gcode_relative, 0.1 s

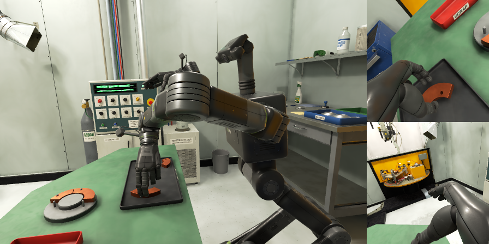R 437 -206 338, 62 52 -59, 76 -60 27, 96, tips 15 -12 123, 21 106 124, 4 106 125, -13 107 122, -28 104 102. L 444 230 31, 0 0 -100, -1 -100 0, 43, tips 15 -18 125, 23 -75 126, 6 -76 125, -10 -40 66, -21 -39 59. Base. Camera 339 839 371, -4 -98 -21, -100 5 -4

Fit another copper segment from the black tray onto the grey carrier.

T2 G91 G1 X0.1 Y0.1 Z-1.8 A0.0 B0.0 C0.0 S24.8
T2 M100 (thumb) 0.0 -5.2 0.0
T2 M100 (index) -0.4 5.3 0.0
T2 M100 (middle) 0.0 5.2 0.0
